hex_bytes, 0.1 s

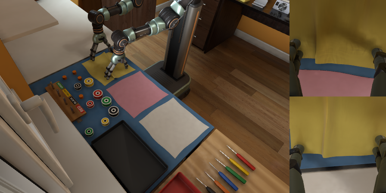R -233 816 1014, 6 99 -16, -74 -6 -67, 126, tips 0 -72 147, 12 74 147, -12 74 147. L -122 816 859, -12 99 3, 73 7 68, 126, tips 0 73 146, 12 -74 147, -12 -74 147. Base. Camera 837, 4 77 63, 100 -5 0

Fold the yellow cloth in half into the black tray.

8027EE7FF7F98177FD0008007F07FF8008008008008008008018237FF7FB8107FF000800800800800800800800800800800800800
